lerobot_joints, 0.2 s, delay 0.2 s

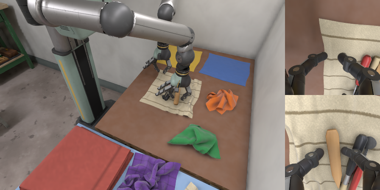R joints 94 5 -118 68 -66 13 -35, 600 -40 823, 0 -1 -100, -98 -17 0, 31, tips 0 -25 145, 23 102 130, 0 24 146, -23 102 130. L joints 96 25 -112 112 -70 -2 -5, 451 101 846, 1 0 -100, 100 0 1, 18, tips 0 19 145, 23 -102 129, 0 -17 147, -23 -98 133. Torso joints 717. Base. Camera 726 -655 1429, -34 63 -70, 89 45 -2
{"right_j1.pos": 93.8, "right_j2.pos": 4.8, "right_j3.pos": -118.1, "right_j4.pos": 67.8, "right_j5.pos": -65.7, "right_j6.pos": 13.2, "right_j7.pos": -35.0, "right_grip.pos": 25, "right_thumb_x.pos": 0.0, "right_thumb_y.pos": -25.2, "right_thumb_z.pos": 144.9, "right_index_x.pos": 23.0, "right_index_y.pos": 102.3, "right_index_z.pos": 129.5, "right_middle_x.pos": 0.0, "right_middle_y.pos": 23.6, "right_middle_z.pos": 146.4, "right_ring_x.pos": -23.0, "right_ring_y.pos": 102.1, "right_ring_z.pos": 129.5, "left_j1.pos": 96.5, "left_j2.pos": 25.5, "left_j3.pos": -112.2, "left_j4.pos": 111.8, "left_j5.pos": -70.0, "left_j6.pos": -2.3, "left_j7.pos": -5.0, "left_grip.pos": 14, "left_thumb_x.pos": 0.0, "left_thumb_y.pos": 19.0, "left_thumb_z.pos": 145.3, "left_index_x.pos": 23.0, "left_index_y.pos": -102.4, "left_index_z.pos": 129.4, "left_middle_x.pos": 0.0, "left_middle_y.pos": -16.9, "left_middle_z.pos": 146.8, "left_ring_x.pos": -23.0, "left_ring_y.pos": -97.8, "left_ring_z.pos": 133.3, "t1.pos": 717.1, "forward.pos": 0.0, "left.pos": 0.0, "turn_left.pos": 0.0}

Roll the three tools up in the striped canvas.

{"right_j1.pos": 93.3, "right_j2.pos": 4.6, "right_j3.pos": -118.3, "right_j4.pos": 67.3, "right_j5.pos": -65.4, "right_j6.pos": 13.0, "right_j7.pos": -35.2, "right_grip.pos": 25, "right_thumb_x.pos": 0.0, "right_thumb_y.pos": -24.7, "right_thumb_z.pos": 144.8, "right_index_x.pos": 23.0, "right_index_y.pos": 102.6, "right_index_z.pos": 129.2, "right_middle_x.pos": 0.0, "right_middle_y.pos": 23.1, "right_middle_z.pos": 146.4, "right_ring_x.pos": -23.0, "right_ring_y.pos": 102.4, "right_ring_z.pos": 129.3, "left_j1.pos": 96.4, "left_j2.pos": 25.5, "left_j3.pos": -112.2, "left_j4.pos": 111.8, "left_j5.pos": -70.0, "left_j6.pos": -2.2, "left_j7.pos": -5.0, "left_grip.pos": 14, "left_thumb_x.pos": 0.0, "left_thumb_y.pos": 18.9, "left_thumb_z.pos": 145.3, "left_index_x.pos": 23.0, "left_index_y.pos": -102.6, "left_index_z.pos": 129.5, "left_middle_x.pos": 0.0, "left_middle_y.pos": -16.8, "left_middle_z.pos": 146.9, "left_ring_x.pos": -23.0, "left_ring_y.pos": -102.1, "left_ring_z.pos": 129.2, "t1.pos": 717.0, "forward.pos": 0.1, "left.pos": 0.0, "turn_left.pos": 0.0}
